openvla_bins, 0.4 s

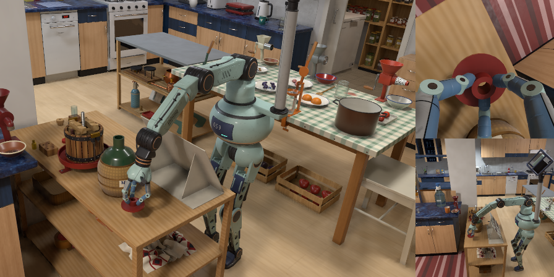R -289 236 1573, -28 93 24, -94 -32 14, 26, tips 0 -23 146, 17 11 146, -18 9 146. Base. Camera 1021, 8 -89 -44

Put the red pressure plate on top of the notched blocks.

111 54 112 128 128 128 21 128 128 128 128 128 128 128 128 128 128 128 128
